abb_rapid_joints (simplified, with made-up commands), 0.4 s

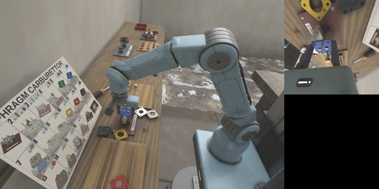R joints -21 31 -26 96 -6 66 63, 573 17 75, -1 -5 -100, 100 0 -1, 50. Torso joints 432. Camera 450 539 579, 5 -80 -60, -99 -13 8
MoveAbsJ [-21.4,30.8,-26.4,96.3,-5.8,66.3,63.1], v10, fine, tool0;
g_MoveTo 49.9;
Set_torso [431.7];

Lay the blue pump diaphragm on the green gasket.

MoveAbsJ [-21.3,31.0,-26.2,96.3,-5.5,65.9,62.8], v10, fine, tool0;
g_MoveTo 46.7;
